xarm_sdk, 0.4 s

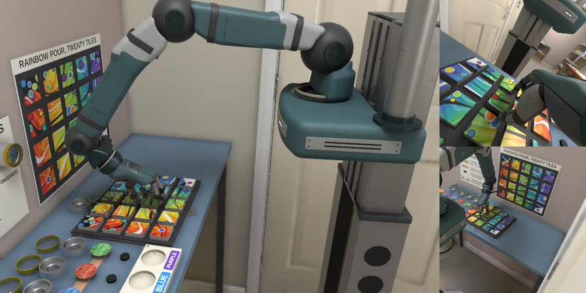R 476 46 41, -12 -21 -97, -99 9 11, 30, tips 15 16 124, 15 78 125, 6 43 74. Base. Camera 227 899 593, 7 -91 -41, -100 -9 2
arm.set_servo_cartesian([476.4, 46.2, 41.0, 173.8, -12.8, -93.6])
arm.set_gripper_position(266)
arm.move_thumb(15.1, 15.6, 124.2)
arm.move_index(15.4, 77.9, 124.9)
arm.move_middle(6.0, 43.4, 74.3)
base.move(0.0, 0.0, 0.0)

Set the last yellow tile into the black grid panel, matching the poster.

arm.set_servo_cartesian([469.4, 45.6, 39.3, 173.8, -12.7, -93.6])
arm.move_thumb(15.4, 16.3, 124.3)
arm.move_index(15.5, 77.2, 125.0)
arm.move_middle(6.1, 43.3, 74.0)
base.move(0.2, 0.0, 0.0)
